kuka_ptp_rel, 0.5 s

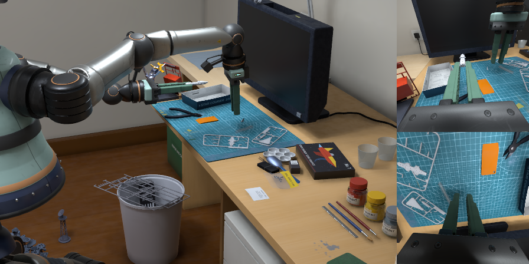R joints 96 -1 97 44 -96 -84 11, 595 -427 57, 12 -3 -99, 80 60 8, 15. L joints 77 -14 -106 47 125 21 146, 613 -264 96, 64 -77 0, -77 -64 0, 11. Torso joints 142. Camera -1091 -1053 780, 84 37 -41, 41 -91 0

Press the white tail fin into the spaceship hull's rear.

R: PTP_REL {A1 -0.30, A2 -2.33, A3 0.06, A4 5.08, A5 5.08, A6 9.34, A7 -11.51}
L: PTP_REL {A1 -0.02, A2 -0.04, A3 0.01, A4 -0.07, A5 -0.04, A6 -0.03, A7 0.03}
L: GRIP(0.4)
